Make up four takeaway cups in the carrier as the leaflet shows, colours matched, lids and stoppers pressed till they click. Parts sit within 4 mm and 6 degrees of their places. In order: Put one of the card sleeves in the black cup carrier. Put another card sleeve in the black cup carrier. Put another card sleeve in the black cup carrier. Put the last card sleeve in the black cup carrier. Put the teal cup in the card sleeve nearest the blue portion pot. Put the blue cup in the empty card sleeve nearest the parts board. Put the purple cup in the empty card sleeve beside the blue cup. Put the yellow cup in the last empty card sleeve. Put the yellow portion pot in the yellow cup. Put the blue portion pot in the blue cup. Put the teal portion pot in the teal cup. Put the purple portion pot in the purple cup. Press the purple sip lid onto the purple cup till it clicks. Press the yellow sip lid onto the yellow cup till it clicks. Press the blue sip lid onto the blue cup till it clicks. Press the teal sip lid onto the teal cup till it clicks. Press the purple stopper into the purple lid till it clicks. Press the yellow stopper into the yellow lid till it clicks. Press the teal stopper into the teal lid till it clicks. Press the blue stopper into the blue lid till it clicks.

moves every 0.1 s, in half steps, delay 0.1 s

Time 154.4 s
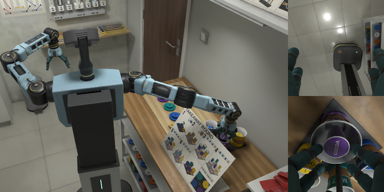C537 R627768519506598519409498541043t519471631i519531631m481528630r481472631e554684495 L366714614500600500597500523112t519566631i519434631m481434631r481566631e330670547

Ri500499500r500498500
Ri500499500m500501501
Rm500501501
R499490497
R499482497m500501500
R499472497
R498468499
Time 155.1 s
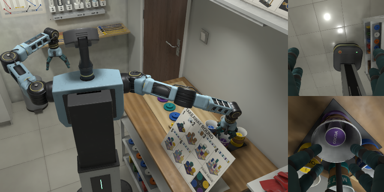C537 R627767519506598519409498541044t519471631i519530631m481529631r481470631e554683495 L366714614500600500597500523112t519566631i519434631m481434631r481566631e330670547

R498474499
hold
hold
hold
R498472499t500493500i500506500m500506500r500494500
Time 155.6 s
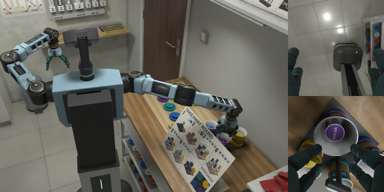C537 R627763519506598519409498541044t519471631i519530631m481530631r481470631e554680494 L366714614500600500597500523112t519566631i519434631m481434631r481566631e330670547

R492446506500498500500t500482500i500518500m500518500r500482500
R475428529499494502500t500481500i500519500m500519500r500481500e485448488
R454430558499490502500e483444488
R437452584497484501500e485446495
R425478601497480501500e490454503
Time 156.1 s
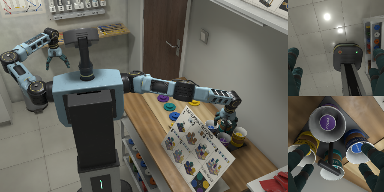C537 R621751528505598518407498537082t519451631i519549631m481549631r481451631e551670492 L366714613500600500597500523112t519566631i519434631m481434631r481566631e330670547

R420500608497476503500e498464516
R417510611497474503500e506472525
R417520611495472502500e513482534
R417526609495472502500
R418532607496470501500
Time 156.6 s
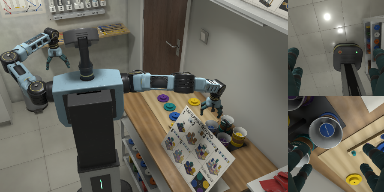C537 R605752549502599515402499521083t519450631i519550631m481550631r481451631e551664496 L366714614500600500597500523112t519566631i519434631m481434631r481566631e330670547

R418532607496470501500
R419534605496468501500
R419532605496468501500e526514566
R419534605496468501500e526524571
R419532605494468500500e525532574
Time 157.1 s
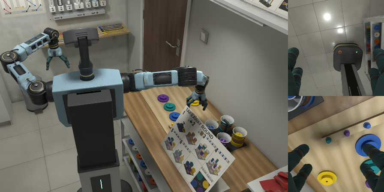C537 R588760572499599511400499498083t519450631i519550631m481550631r481450631e556663509 L366714614500600500597500523112t519566631i519434631m481434631r481566631e330670547

R419532605494468498500
R420532608496468499500
R419534605496468499500
R418532607496470499500
R419532605497472497500
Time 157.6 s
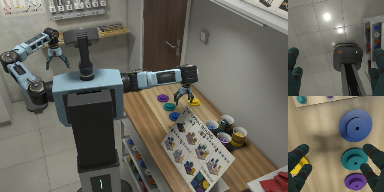C537 R571767596497600505403499474083t519450631i519550631m481550631r481450631e561671526 L366714614500600500597500523112t519566631i519434631m481434631r481566631e330670547

R418532607497472497500
R419532605497474497500
R421532606497474497500
R422532602497478497500
R426530597499480496500
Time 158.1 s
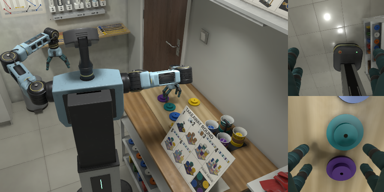C537 R552776621498600500411499454083t519450631i519550631m481550631r481450631e558689551 L366714614500600500597500523112t519566631i519434631m481434631r481566631e330670547

R437524582499484496500
R451518561501488496500
R471510534
hold
hold
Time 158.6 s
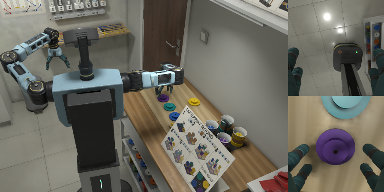C537 R543780634500600499415500447083t519450631i519550631m481550631r481450631e551697562 L366714614500600500597500523112t519566631i519434631m481434631r481566631e330670546

hold
R501498498500500500500
hold
hold
R499518497t500506500i500494500m500494500r500506500
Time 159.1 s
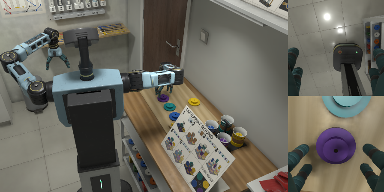C537 R543780634500600500415500447083t519450631i519550631m481550631r481450631e551697562 L366714614500600500597500523112t519566631i519434631m481434631r481566631e330670546

R499538497t500512500i500488500m500488500r500512500
R499546497t500512500i500488500m500488500r500512500e486514516
R499538497t500512500i500488500m500488500r500512500
R501522498t500512500i500488500m500488500r500512500
Rt500512500i500488500m500488500r500512500
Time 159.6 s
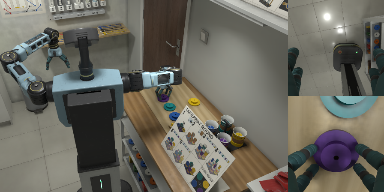C537 R543787634500600499415500447055t519465631i519536631m481536631r481464631e549699564 L366714614500600500597500523112t519566631i519434631m481434631r481566631e330670546

Rt500511500i500488500m500488500r500512500
Rt500503499i500495499m500495499r500504499
Rt500503499i500495499m500495499r500505499
R499494497r500504499
R499472496i500497499m500497499
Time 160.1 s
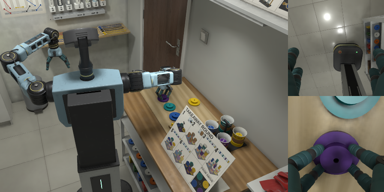C537 R543788634500600500415500447036t519475631i519527631m481527631r481473631e549700565 L366714614500600500597500523112t519566631i519434631m481434631r481566631e330670546

R504446489m500497499
R521426463500504500500
R542424434500510500500t500502500
R562438407500514500500
R572454392499518502500
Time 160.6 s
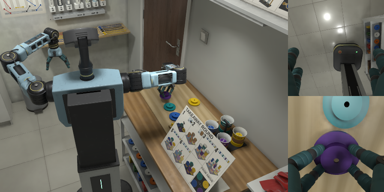C537 R549775625501600500413501450035t519475631i519526631m481526631r481474631e556691554 L366714614500600500597500523112t519566631i519434631m481434631r481566631e330670546

R576464385499520502500
R577468383497522501500
R577468383497524501500
R577468383497526501500
R578468381499526502500i500497500e499444413
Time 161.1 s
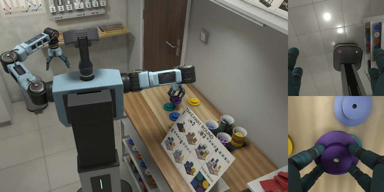C537 R566768601500600500406500465035t519476631i519526630m481526630r481474631e561675534 L366714614500600500597500523112t519566631i519434631m481434631r481566631e330670547

R578468381500528500500e494450415
R577470383500528500500e489456418
R577470383498528499500e483458426
R578470385497528501500e480466430
R578468385497528501500e479472433
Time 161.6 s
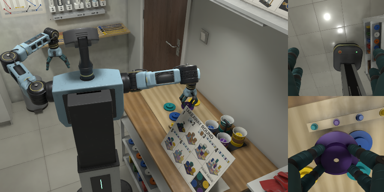C537 R583762576500600500401500485034t519476631i519526631m481526630r481474631e559665516 L366714613500600500597500523112t519566631i519434631m481434631r481566631e330670547

R576468385500528500500e479480438
R577468383500528500500e478484441
R577468383500528500500e480490448
R577468383498526499500e482496455
R576470385498526499500e484502461
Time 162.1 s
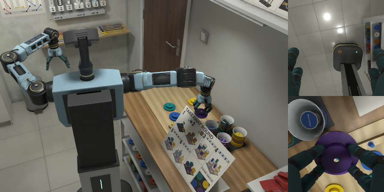C537 R600755552500600501400500506034t519476631i519526631m481526630r481474631e554662503 L366714613500600500597500523112t519566631i519434631m481434631r481566631e330670547

R576470385498524499500e487506466
R576470385498524499500e493514472
R576472385498522499500m500497500
R574484386498520499500
R569502395499516497500
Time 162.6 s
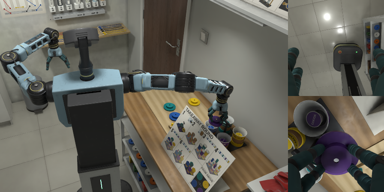C537 R615750530499600500402499521034t519476631i519526631m481526631r481474631e552664498 L366714614500600500597500523112t519566631i519434631m481434631r481566631e330670547

R554520417499512497500
R538532441499508497500
R519526469
hold
hold
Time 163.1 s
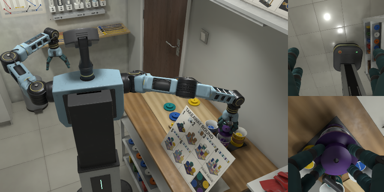C537 R625754515500600500404500529033t519476631i519525631m481525631r481475631e555673498 L366714614500600500597500523112t519566631i519434631m481434631r481566631e330670547

R498500499
hold
R498502499t500503499i500496499m500496499r500504499
R501516498t500506498i500491498m500491498r500509498
R499534497t500507498i500489497m500490497r500510497
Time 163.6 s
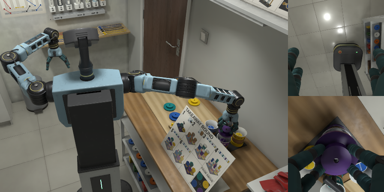C537 R625755515500600500404500529033t519476630i519525631m481525631r481475631e555673498 L366714614500600500597500523112t519566631i519434631m481434631r481566631e330670547

R499548497r500510497
R499554497
R498548499
R498538499m500491498
R499524497
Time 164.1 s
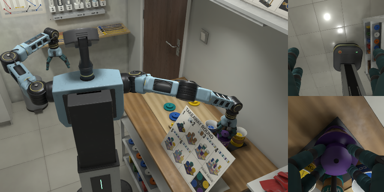C537 R625765515500600500404500528031t519477630i519524630m481524630r481476630e556678500 L366714614500600500597500523112t519566631i519434631m481434631r481566631e330670547

R499518497
R499518497
R501518498
R501520498
R501522498
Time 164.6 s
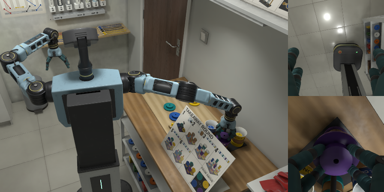C537 R624768515500600500404500529032t519476630i519525630m481525630r481475630e557681501 L365714614500600500597500523112t519566631i519434631m481434631r481566631e330670547

hold
hold
hold
R503510499t500505499i500493498m500493498r500509498
R503498499t500502500i500497500m500497500r500503500
R503494499t500499500i500501500m500501500r500499500
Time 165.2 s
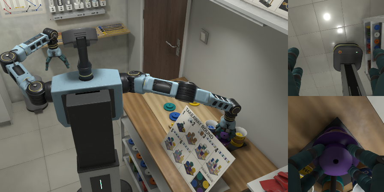C537 R624768515501600500404501529033t519476630i519525630m481525630r481475630e557681501 L365714613500600500597500523112t519566631i519434631m481434631r481566631e330670547

R503490499t500497500i500503500m500503500r500497500
R501470498t500495500i500504500m500505500r500495500
R496446499t499482500i500518500m500518500r500482500e494474487
R492418512500502500500t499476500i500524500m500523500r500477500
R485406531t499482500i500519500m500519500r500482500
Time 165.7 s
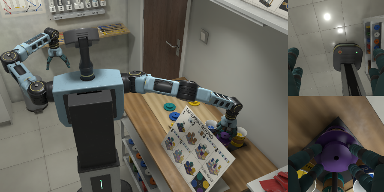C537 R625764515500600500404500529047t519468631i519531630m481532630r481468631e556678500 L366714614500600500597500523112t519566631i519434631m481434631r481566631e330670547

R476422564502504501500i500510500m500510500
R468450593502508501500
R460478613502510501500
R457492623502512501500e508476537
R455498624501512503500e510486539
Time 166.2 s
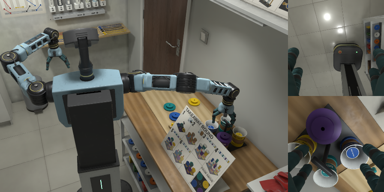C537 R620750530501600500405501533083t518450631i519549631m481549631r481450631e555666501 L366714613500600500597500523112t519566631i519434631m481434631r481566631e330670547

R455502622501512503500e514496545
R457516618502512501500
R459534613502512501500
R460550609502514501500
R461560605502512501500
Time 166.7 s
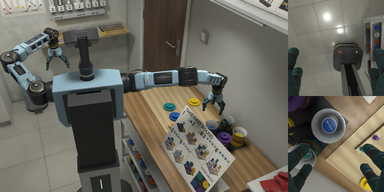C537 R611752556500600500409500541083t518450631i519550631m481550631r481450631e558665512 L366714614500600500597500523112t519566631i519434631m481434631r481566631e330670547

R461564605502512501500
R462566603501510498500
R462566603501510498500
R463566601501510498500
R463564599502510501500
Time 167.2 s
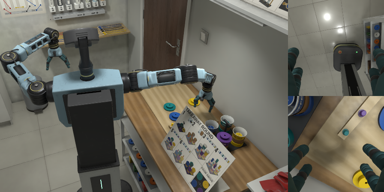C537 R603766579500600499413500549083t518450631i519550631m481550631r481450631e561673528 L366714614500600500597500523112t519566631i519434631m481434631r481566631e330670547

R465560594503508499500
R471550577503506499500
R478536558
R486520533
hold
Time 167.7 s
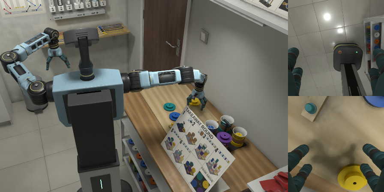C537 R596779599499600500416500554083t518450631i519550631m481550631r481450631e560685544 L366714614500600500597500523112t519566631i519434631m481434631r481566631e330670546

hold
hold
hold
B501500500
B508497500
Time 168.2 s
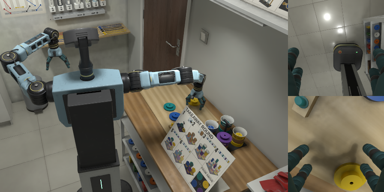C537 R596780600500600500416500554083t518450631i519550631m481550631r481450631e560686545 L366714614500600500597500523112t519566631i519434631m481434631r481566631e330670547

B521492500
B534488500
R501504509 B541485500
B542485500
B535487500
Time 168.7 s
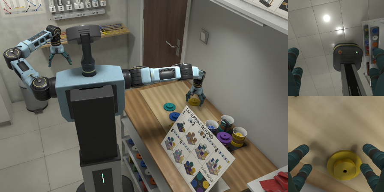C537 R597780613500600501416500554083t518450631i519550631m481550631r481450631e561686558 L367714626500600500597500523112t519566631i519434631m481434631r481566631e332670559

B523492500
hold
hold
hold
hold
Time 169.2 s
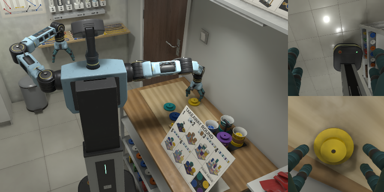C537 R599780624500600500416500554083t518450631i519550631m481550631r481450631e563685568 L369714637500600500597500523112t519566631i519434631m481434631r481566631e332670569

hold
hold
hold
hold
R502516494t500505500i500495500m500496500r500505500
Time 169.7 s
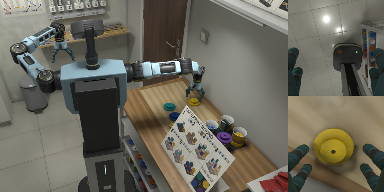C537 R599780624500600500416500554083t518450631i519550631m481550631r481450631e563686568 L369714637500600500597500523112t519566631i519434631m481434631r481566631e333670570

R507538498t500514500i500487500m500487500r500513500
R508548501i500487500r500513500
R504540499t500513500i500487500m500487500r500513500
R501522498t500512500i500488500m500488500r500512500
Rt500512500i500488500m500488500r500512500
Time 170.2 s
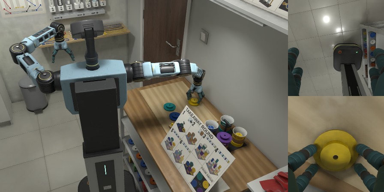C537 R600787624499600500416499554053t518466631i519535631m481536631r481464631e561691572 L369714637500600500597500523112t519566631i519434631m481434631r481566631e333670570

Rt500510500i500488500m500488500r500512500
Rt500502500i500495500m500495500r500505500
Rt500502499i500497499m500496499r500503499
Rm500497499r500501499
Ri500498499 L499500497
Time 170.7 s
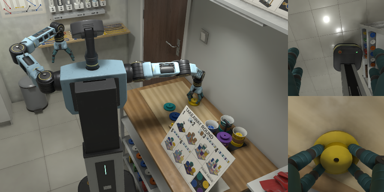C537 R600788624500600500416500554036t518474631i519526631m481527631r481474631e561691573 L369714637500600500597500523112t519566631i519434631m481434631r481566631e333670570

R499484496t500502500
R500460494
R511434481500506500500
R528416457500516500500
R542408434500526500500
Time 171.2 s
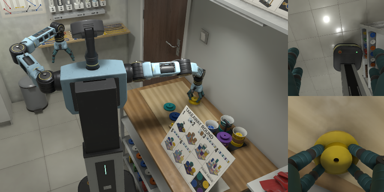C537 R601783623500600500416500555036t518474631i519526631m481527631r481474630e562687570 L369714637500600500597500523112t519566631i519434631m481434631r481566631e333670570

R554408417500536500500
R558412412499542502500
R559414410499546502500
R558416412499544502500e498464451
R558418414500542500500e497468454
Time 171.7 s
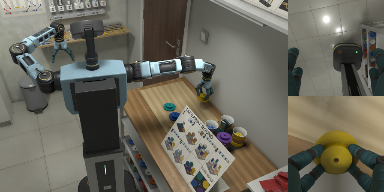C537 R613762606500600500435500576036t518474631i519526631m481527631r481474630e564673555 L369714637500600500597500523112t519566631i519434631m481434631r481566631e333670570

R550426422500536500500e498478463
R541440436500526500500
R526458456500516500500
R514478477
hold
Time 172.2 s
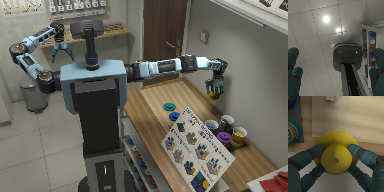C537 R622750592500600501453499588036t518474631i519526631m481527631r481474630e563670549 L369714637500600500597500523112t519566631i519434631m481434631r481566631e333670570

hold
R499498497498500499500
hold
hold
R497498497 B497499500
